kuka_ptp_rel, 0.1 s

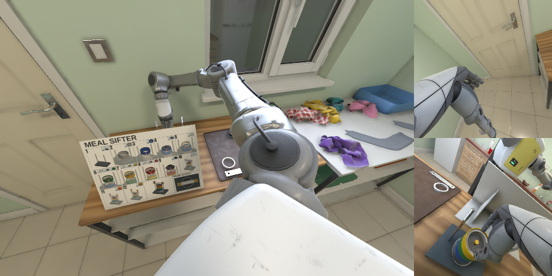R joints 73 63 -87 57 -52 100 42, 596 -378 147, 0 0 -100, -80 60 0, 29, tips 13 18 134, 16 80 135, 7 47 80, -11 43 71. L joints 14 81 20 132 80 -94 42, 490 449 372, 0 0 -100, -100 0 0, 104, tips 9 10 133, 25 -112 135, 6 -113 135, -11 -113 131. Torso joints 705. Base. Head -51 45. Camera 106 -63 626, 44 -55 -71, -78 -62 0

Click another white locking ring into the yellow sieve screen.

R: GRIP(24.4)
R: SET_thumb({thumb_x 0.2, thumb_y 1.6, thumb_z 0.0})
R: SET_index({index_x 0.4, index_y -1.5, index_z 0.1})
